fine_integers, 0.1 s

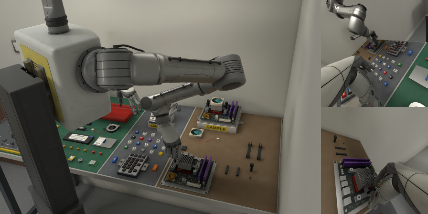R 338 -178 67, -2 -2 -100, -37 -93 2, 6, tips 17 34 122, 19 67 123, 7 47 80, -11 44 71. L 378 193 133, 0 0 -100, -14 99 0, 104, tips 9 10 133, 25 -112 135, 7 -113 135, -11 -113 131. Base. Camera -307 -903 880, 54 67 -51, 75 -66 -7
33768,-17760,6726,30644,-5943,-179,635,1698,3410,12202,1874,6661,12350,666,4669,8005,-1062,4354,7093,37821,19315,13270,-2197,31316,-67,10370,877,991,13309,2490,-11246,13485,651,-11256,13531,-1134,-11322,13129,0,0,0

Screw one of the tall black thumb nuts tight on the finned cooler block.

33809,-17779,6784,31215,557,-1,453,1709,3375,12201,1874,6161,12350,623,4672,7956,-1067,4327,7021,37840,19286,13282,-2198,31313,-84,10370,877,990,13309,2490,-11247,13484,652,-11254,13532,-1134,-11322,13129,4,-2,-3
